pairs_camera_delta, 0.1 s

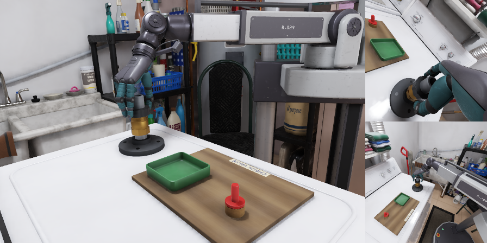R -116 -35 710, 5 95 30, -53 28 -80, 67, tips 15 6 122, 24 89 123, 7 88 123, -8 30 72, -18 31 65. Camera 287, -4 -95 -30

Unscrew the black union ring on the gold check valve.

position x=+0 y=+0 z=-1 rotation rx=+1.4 ry=+26.5 rz=+9.0 grip=-1 thumb thumb_x=+0 thumb_y=+0 thumb_z=+0 index index_x=+0 index_y=+0 index_z=+0 ring ring_x=+0 ring_y=+1 ring_z=+3 little little_x=+0 little_y=+1 little_z=+1
